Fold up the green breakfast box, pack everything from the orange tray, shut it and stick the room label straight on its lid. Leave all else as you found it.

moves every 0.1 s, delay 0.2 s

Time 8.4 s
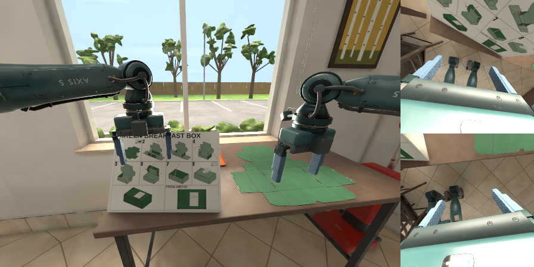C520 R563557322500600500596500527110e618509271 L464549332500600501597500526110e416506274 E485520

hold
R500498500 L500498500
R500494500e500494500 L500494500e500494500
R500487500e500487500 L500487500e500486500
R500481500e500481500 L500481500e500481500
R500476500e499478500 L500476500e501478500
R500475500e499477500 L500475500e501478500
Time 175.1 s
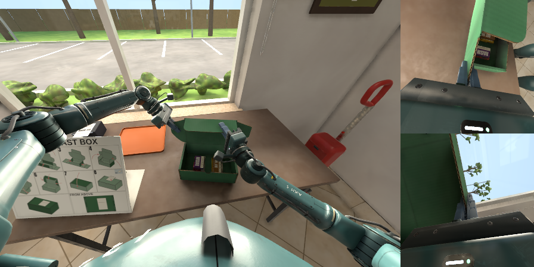C542 R521583357464492593500400492003e600597260 L477601368562579495492500400003e407550305 E505542

R500499502470500502500
R501498503468500502500
R501498504466500502500
R501498504467500502500
R500499502477501502500
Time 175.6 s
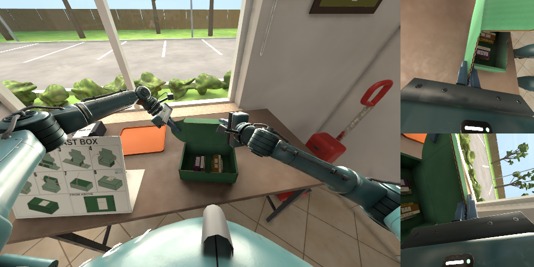C542 R521580358462543582503412548003e607573279 L477601368562579495492499400003e408550305 E505542

R500502500489501501500
hold
R500504500
R500504500498500499540
R500504500498500499540
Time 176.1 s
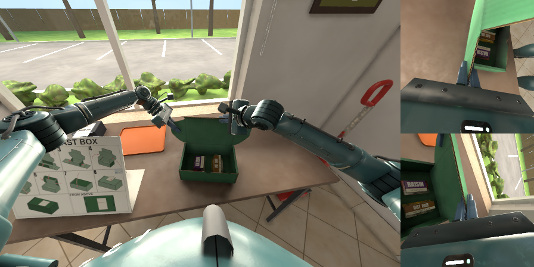C542 R521579358461558572504423564003e606568284 L477601367562579495492500400003e407550305 E505542

R501503499499500500540
R502499499500500500540
R503497497500500500540
R507489487499500500540
R514480477499500500532
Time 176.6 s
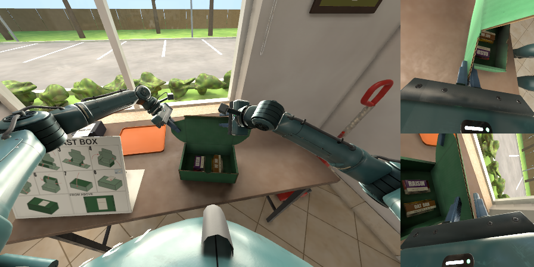C542 R522579357461559571504424565038e606567283 L477601367561579494492499400003e407550305 E505542

R527486484493500502500
R539501502485499504500
R548515516477498507500
R551522521472497509500
R547523518470497511500
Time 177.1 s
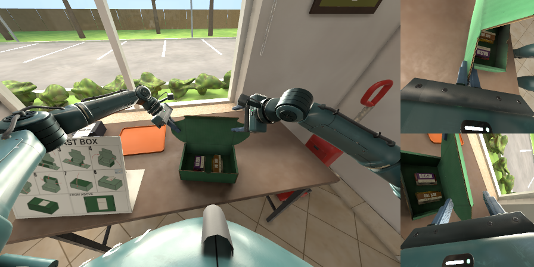C542 R535575353459567561505435575070e614563278 L477601367562579495492499400003e408550305 E505542

R540523513469496511500
R531519508468496511500
R523514505469497510500
R514508502478498507500
R506504501490499503500
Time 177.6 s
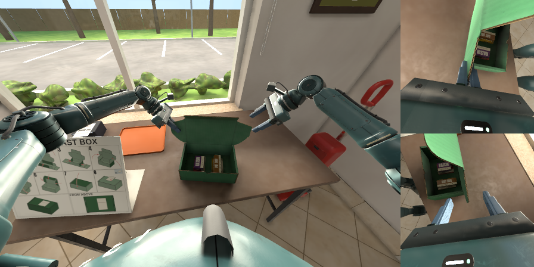C542 R557587361440579510507492599070e609559284 L477601367562579494492499400003e407550304 E505542

R502501500
hold
R501501500500500499460
R495508501500500499460
R487516501501501500460
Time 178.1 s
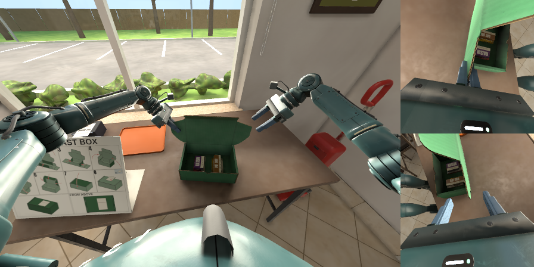C542 R559588361438579502505502600065e607558287 L477601367562579494492499400003e408550305 E505542

R482523501501501500460
R481523501501501500460
R482522501500501500462
R484520501
R488515501501500500500
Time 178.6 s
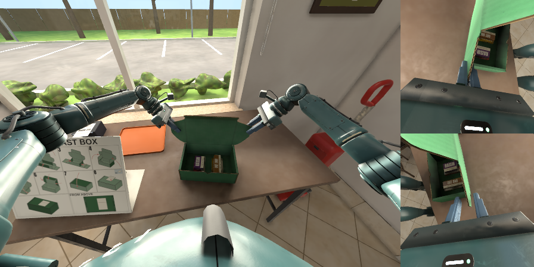C542 R551597361438579504507500600025e605562287 L477601367562579494492499400003e407550305 E505542

R493509500
R497504497500508500500e509502493 L501501498500492500500
R496504495499520500500e520504482 L501501495499480500500
R495504493499527500500 L502501492499473501500e474489485
R494504492499529500500 L503501490499472501500e476486484
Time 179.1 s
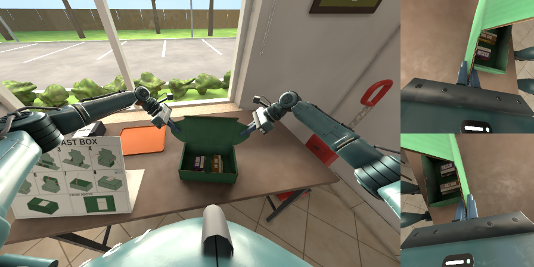C542 R547601361439579509515500599003e604565286 L477601367562579500500500400003e406549304 E505542

R494504492499528500500 L504501491499472500500e483483489
R494504492499528500500 L505501491499471500500e488481492
R493504492499528500500 L505501491498472500500e494484496
R493504494498527500500 L506501492498473501500e500488501
R492504494498527500500 L507501492498473501500e504494505
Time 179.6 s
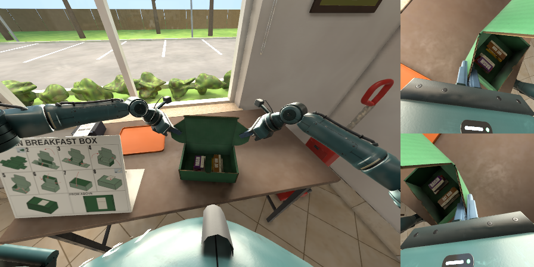C542 R545601357452578539563500578003e615566276 L478600363553578532551500414003e394541296 E505542

R492505494499528500500 L507501493498473501500e508498508
R492505494499528500500e494506504 L508501494498472501500e514501511
R492505495498527500500e483515510 L508501495498472500500e518504514
R491506494500527500500e478519511 L508503494499473500500
R491507492504526501500 L508504492503475499500
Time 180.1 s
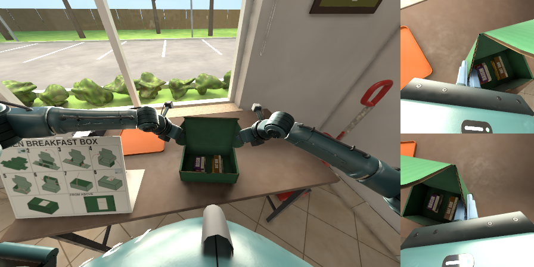C542 R542601354477578558593500536003e614569275 L480601359530578554587501450003e396540298 E505542

R492509489509524501500 L507506489508476498500
R492511487513522501500 L507507487512478496500
R493513485517518501500 L505510485516482495500
R495515483521512501500 L504512484520488495500e516529504
R497517483523505499500 L501514483523495496500e513529500
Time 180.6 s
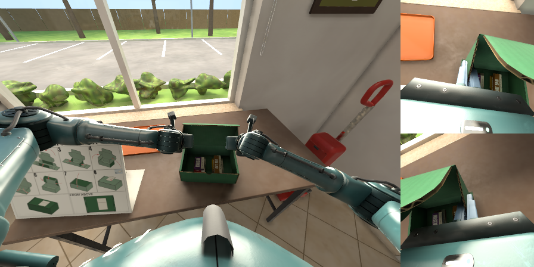C542 R538603349506565576600501491003e603580278 L483603354505565575600500494003e407547304 E505542

R499519483525500497500 L500516483525500497500e510529497
R499520484526498495500 L499517484526503498500e510530495
R500521485527497494500 L499518486527503499500e512534493
R499516489520498495500 L500514489520503499500e508530491
R499508494509499497500 L501507494509502499500
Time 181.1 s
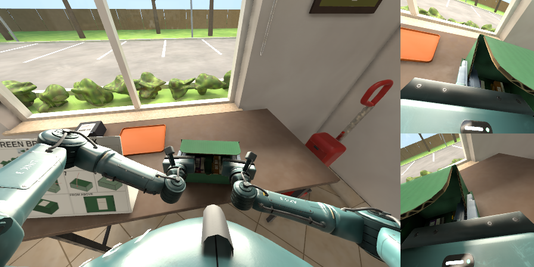C542 R537611341511523597599505488003e603591266 L483610346503524597600497498003e414563304 E505542

R499503499
hold
R500502501499500500540
R500502500499500500540
R500500500500500499540
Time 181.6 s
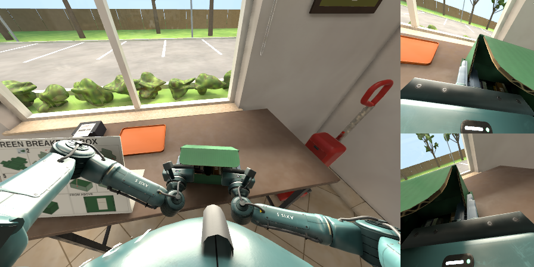C542 R537613339510510599599504490003e602594262 L483613344504510599600497496003e416570302 E505542

R500499498500500499540
R500499496500500500532
R499499485500500499500
R498497469500498498500e507500490
R502496462497497494500e515495488
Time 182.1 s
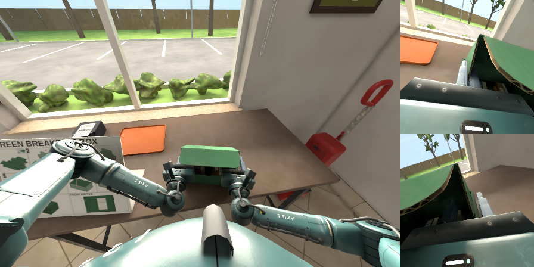C542 R537613337509510599599504490048e602594262 L483613344505511599600497495003e416570302 E505542

R510494467493496489500
R520493480487495484500
R529491492481494478500
R531488501478491475500
R525484504476489475500e527455509
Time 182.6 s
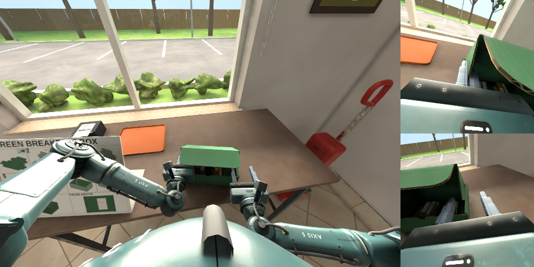C542 R544610322505526596598479501058e615586256 L483613344505511599600497495003e416570302 E505542

R517481505476487478500
R510478506475484480500
R505476506474482481500
R502474506474482481500
R498476505474482482500
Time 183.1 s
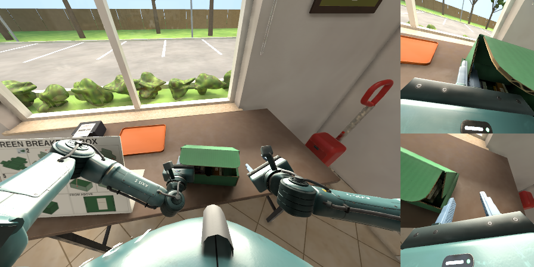C542 R553599325500564577576450541058e625563262 L483613344505510599600497495003e416570302 E505542

R494479504474482482500
R479482503474481486500
R458484503473480492500
R443487503474480496500e449485553
R438491502475482498500
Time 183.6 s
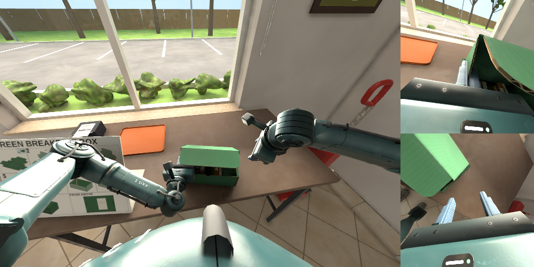C542 R547589327501590545544459580058e619552277 L483613344505510599600497495003e416570302 E505542

R437494501476482498500
R437495500476482498500e433490535
R451507500482486498500e447489523
R472526500490493499500e471501510
R490533499498498500500e493512501
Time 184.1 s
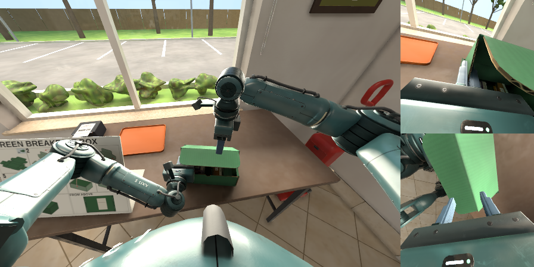C542 R513586328500600498510502600058e582544302 L483613344505510599600497495003e416570302 E505542

R498527498503500501500e503511498
R500516499504500500500e504507498
hold
R500502500
hold
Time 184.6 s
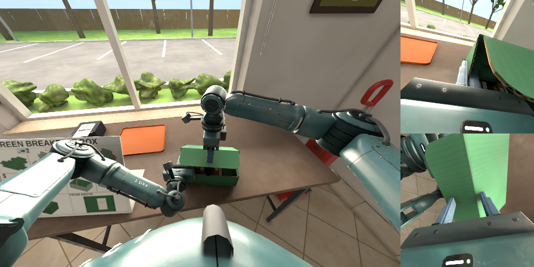C542 R510597327500600498507502600058e580548303 L483613344505510599600497495003e416570302 E505542

L500500500500500499527
hold
L500500499
L500500497499500500500
L499499494e496504496
L498498483500501501500e490512489
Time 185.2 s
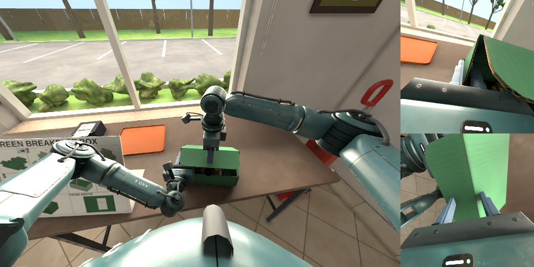C542 R510597327500600498507502600058e580548303 L483613344505510599600496495021e416570302 E505542

L496496468501502502500e483521480
L490494464498504507500e476516477
L483493471494505513500e471498483
L476492486489506521500e469476493
L470491500485507527500
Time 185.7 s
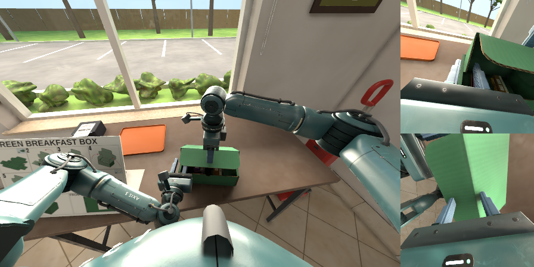C542 R510597327500600498507502600058e580548303 L481611332507512599600501492030e409577295 E505542

L471490510481510530500
L478489514480513529500
L487488518479515526500
L494488521478517525500e492448502
L499489522478518524500e502450508
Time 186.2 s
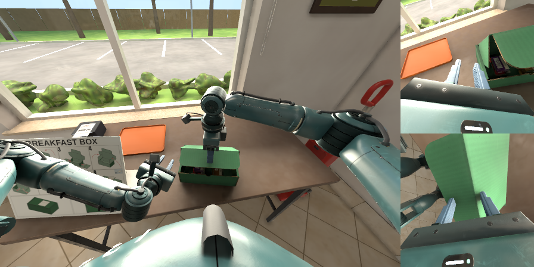C542 R510597327500600498507502600058e581548303 L468606332510544589587540471030e392557291 E505542

L501490523478518524500
L505494525477520520500
L511498528477524513500
L517503530477526506500
L521508531478526502500
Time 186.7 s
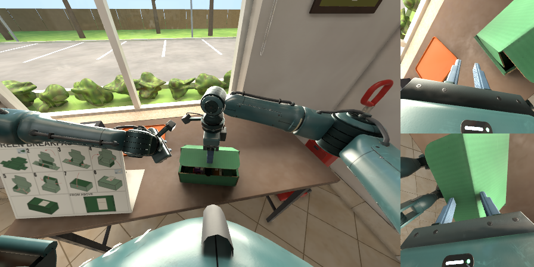C542 R510597327500600499507502600058e580548303 L467601344508579561549550428030e393533295 E505542

L524510530479526499500
L524511526480525498500
L527512523481523497500
L538516522485515494500
L550520521489507491500
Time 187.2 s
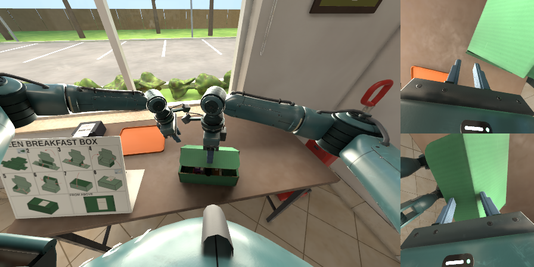C542 R510597327500600498507502600058e580548303 L478604360523596517506516402030e408531305 E505542

L555523518492502489500
L553522515494500490500
L535515510496499493500
L515506504
hold
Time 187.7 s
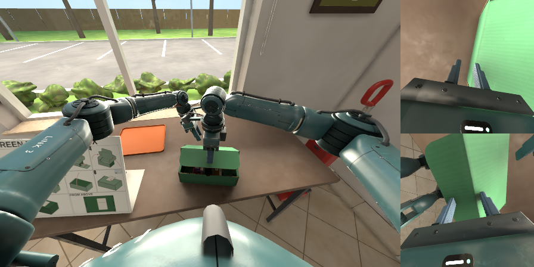C542 R510597327500600498507502600058e580548303 L506615370541591492491495401030e442550314 E505542

hold
hold
hold
R500501500501500500500 L499514499
R501501500 L499527497e505511499
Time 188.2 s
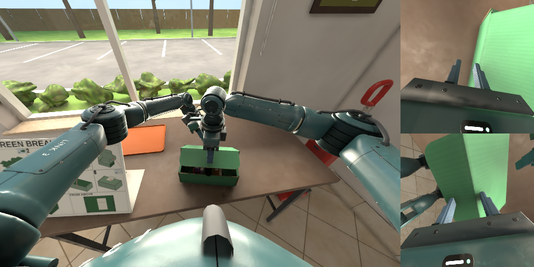C542 R510597327500600498507502600058e580548303 L507616371542590492492495400030e443551314 E505542

L500527495
R502500499501500500500 L500517495
hold
R501501500501500500500 L499503499
R501501500501500500500 L500500500
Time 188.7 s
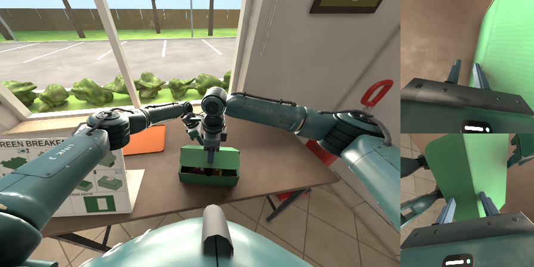C542 R510597327500600500507500600058e581548302 L507626369542590492492495400030e444555313 E505542

R501502500504500500500
R501508500511499499500
R501514502518500498500
R501516502522500498500
R501516503522500498500
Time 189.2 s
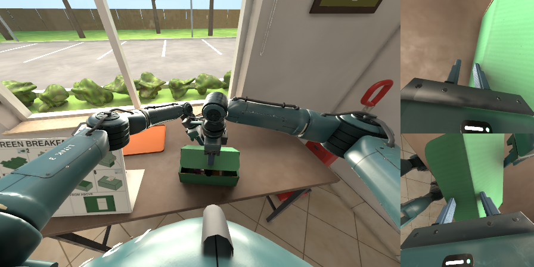C542 R511599327500599512507488599058e583548302 L507626369542590492492495400030e443555313 E505542

R501516505516500498500
R501517508510500499500
R501518510
R501517510
R501516506505500499500
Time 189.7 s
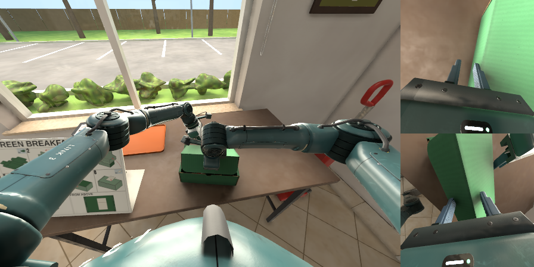C542 R511608329502592540507460592058e584552301 L507626369542590492492495400029e443555313 E505542

R501515500510500499500
R500513497513500499500
R500512496513500498500
R500507497509500499500
hold
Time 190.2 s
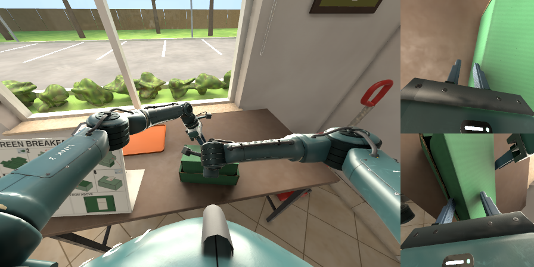C542 R511616329503584554506446584058e583557300 L507626369542590492492495400029e443555313 E505542

hold
hold
R500501499499500500532
R500501496
R499501494498500500500
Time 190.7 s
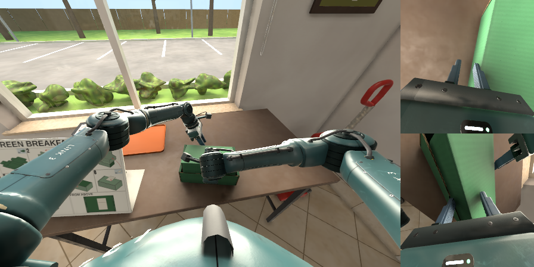C542 R511616328503583556506444582061e583558300 L507626369542590492492495400029e443555313 E505542

R499501493497500500500
R499505492493500500500e500498501
R499508492488500501500
R499508493482500502500
R500508492479500502500 L500500501
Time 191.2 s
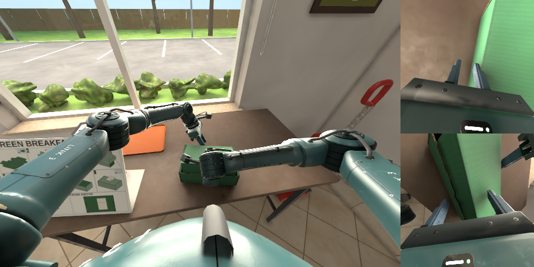C542 R510618325503587550506450587090e583558300 L507626369542590492492495400029e443555313 E505542

R500511493480500502500 L500498503
R500513495483500501500 L501494506
R500513497487500501500 L501484506
R500511498491500501500 L501474505
L499468504
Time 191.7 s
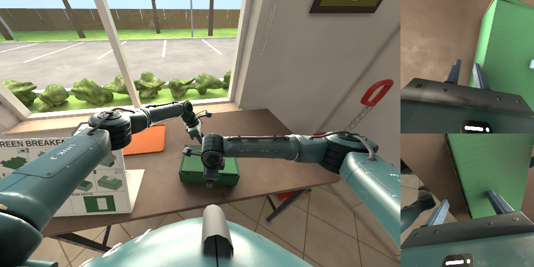C542 R510622322501598520507480598090e584559299 L507624370542590492492495400030e444555313 E505542

R500502499498501500500 L500469502
R500498499 L500481501
R500490499 L500493500
R500475500497500500500 L500499500
R500466500496500500500 L500499500500501500500
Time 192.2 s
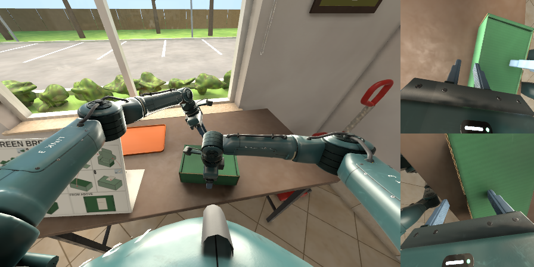C542 R510622322501599514507486599090e583560299 L507611371542590492492495400030e442548314 E505542

R500474500 L500500500
hold
hold
hold
R512495506499500500460 L486491503509500499500e471487500
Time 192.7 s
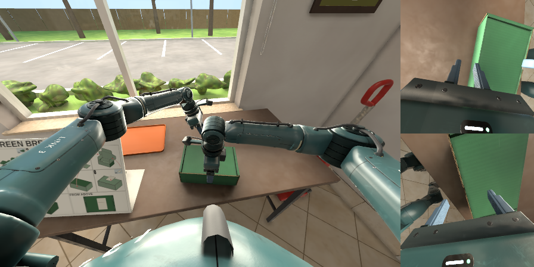C542 R510612322501599510507490599090e584555300 L507611371542590491491495401030e443548314 E505542

R524489511499501500460 L472481506517500497500e443480495
R531486514498501501460e514495495 L463473508522501496500e434478489
R535485516498501501460e527488490 L458470508525501495500e432480482
R541483519498502501460 L454465509528501494500e432482473
R543481520498502500460 L452462508530502494500e436488467
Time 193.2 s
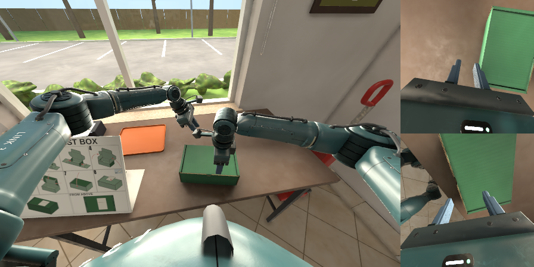C542 R520608326500600507508493599064e590553298 L495602374545588514491520403030e425541312 E505542

R543481520498502500460 L451461508530502495500e443492463
R543482520498502500460 L452462508530502495500e450499461
R543482520497502500467 L452461508530502494500e456503459
R543481521498502500500 L451460507530501494500
R540483519498502500500 L453463506528501495500
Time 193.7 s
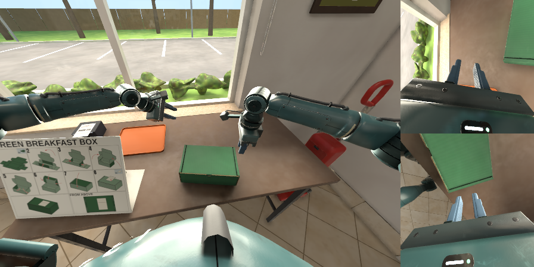C542 R545598338500600503512497599015e605545291 L466580379555559559493574433030e388536290 E505542

R533485516498502500500 L462468506524501496500
R527489512 L469475505519501496500
R524490511499501500500 L473479504516501497500e490524480
R519492509 L477483503513500498500
R509496504 L488491501507500499500
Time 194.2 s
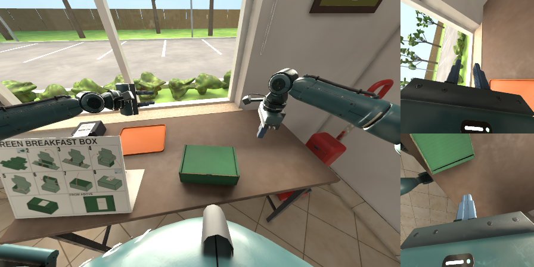C542 R561591346499600500514500599000e609542288 L448565381559529575499594465030e378540276 E505542

L497496501
L500500501501500500500
L501501500
hold
hold
